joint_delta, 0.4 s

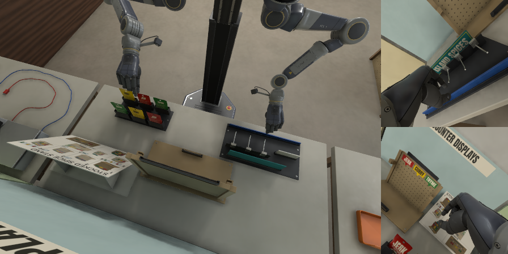R joints 80 87 -92 121 46 -38 47, 510 -238 296, 41 10 -91, 88 22 42, 4, tips 15 32 125, 15 60 126, 6 44 75, -10 40 66, -21 39 60. L joints 90 80 -141 116 -18 -45 94, 386 358 63, 21 20 -96, -97 -5 -22, 5, tips 15 -32 124, 15 -61 126, 6 -44 74, -10 -40 66, -22 -39 60. Torso joints 595. Base. Camera 870 99 874, -42 -13 -90, -29 96 0

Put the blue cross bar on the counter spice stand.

R500501500500501500500500t500500500i500501500m500500500r500500500l500500500 L501457485460463502508500t500501500i499499500m500500500r500500500l500500500 B500500500
